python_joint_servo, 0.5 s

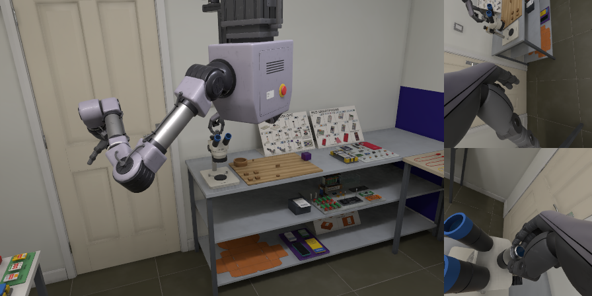R joints 20 37 83 57 -74 -36, 546 -467 1091, -1 -1 -100, 86 51 -1, 26, tips 14 26 124, 22 67 125, 5 67 125, -11 40 61, -27 38 56. L joints 8 49 127 68 -90 -59, 450 359 1212, 34 25 -91, -12 97 22, 96, tips 15 12 123, 26 -106 124, 5 -106 125, -16 -106 122, -40 -102 103. Torso joints 762. Base. Camera -615 1000 1639, 58 -75 -33, -80 -60 -5
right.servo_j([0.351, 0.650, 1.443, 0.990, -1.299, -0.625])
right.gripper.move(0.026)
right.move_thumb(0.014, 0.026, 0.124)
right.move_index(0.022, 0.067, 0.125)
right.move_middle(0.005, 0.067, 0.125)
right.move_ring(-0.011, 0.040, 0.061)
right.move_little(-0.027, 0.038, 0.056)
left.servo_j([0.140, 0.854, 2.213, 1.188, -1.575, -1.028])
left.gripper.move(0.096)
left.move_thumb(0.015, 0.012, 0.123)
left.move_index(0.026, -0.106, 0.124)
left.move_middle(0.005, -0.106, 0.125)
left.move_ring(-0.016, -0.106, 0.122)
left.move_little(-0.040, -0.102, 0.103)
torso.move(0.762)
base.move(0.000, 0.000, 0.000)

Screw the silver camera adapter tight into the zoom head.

right.servo_j([0.263, 0.405, 1.597, 0.082, -1.295, 0.533])
right.gripper.move(0.011)
right.move_thumb(0.018, 0.044, 0.119)
right.move_index(0.021, 0.058, 0.123)
right.move_middle(0.005, 0.058, 0.122)
right.move_ring(-0.011, 0.041, 0.057)
right.move_little(-0.027, 0.039, 0.052)
left.servo_j([0.140, 0.853, 2.213, 1.185, -1.576, -1.028])
left.move_index(0.025, -0.106, 0.124)
left.move_ring(-0.017, -0.106, 0.122)
left.move_little(-0.040, -0.103, 0.103)
